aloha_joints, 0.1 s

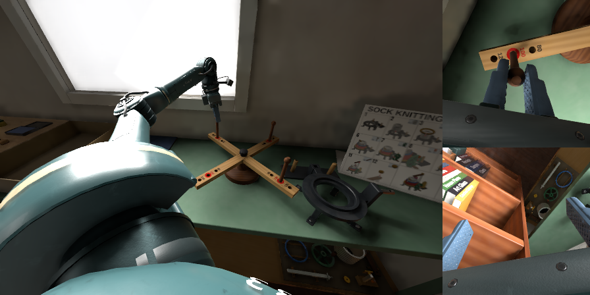R joints -24 139 53 89 -45 104 -143, 398 -257 405, 0 0 -100, 0 100 0, 110. L joints 80 78 -60 72 -92 100 -31, 447 566 193, 16 -9 -98, -42 -91 1, 19. Torso joints 335. Base. Head 52 36. Camera 83 69 478, 49 64 -59, 79 -61 0
[1.392, 1.356, -1.042, 1.260, -1.610, 1.746, -0.538, 0.17, -0.423, 2.425, 0.922, 1.555, -0.789, 1.814, -2.488, 1.00, 0.335, 0.000, 0.000, 0.000, 0.912, 0.630]

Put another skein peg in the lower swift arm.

[1.364, 1.362, -1.045, 1.240, -1.582, 1.715, -0.557, 0.01, -0.423, 2.425, 0.922, 1.555, -0.789, 1.814, -2.488, 1.00, 0.335, 0.000, 0.000, 0.000, 0.911, 0.630]
